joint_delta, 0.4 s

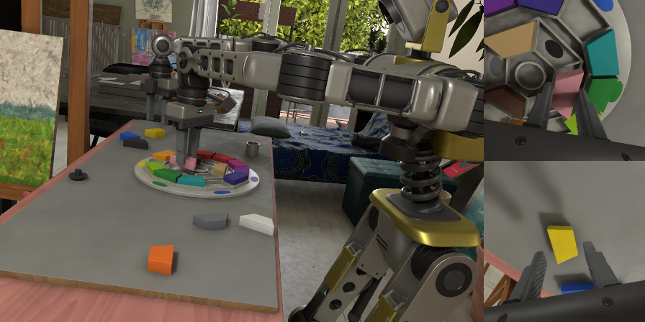R joints 95 38 -102 41 100 -87 -44, 583 -401 965, 0 0 -100, -72 70 1, 48. L joints 94 -1 -96 59 96 -87 18, 512 -36 966, 0 1 -100, 66 75 0, 28. Torso joints 419. Base. Camera 576 956 1266, -18 -94 -29, -98 15 12

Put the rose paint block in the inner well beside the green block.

R476501505500495522498500 L486502496504491513500498 B500500500
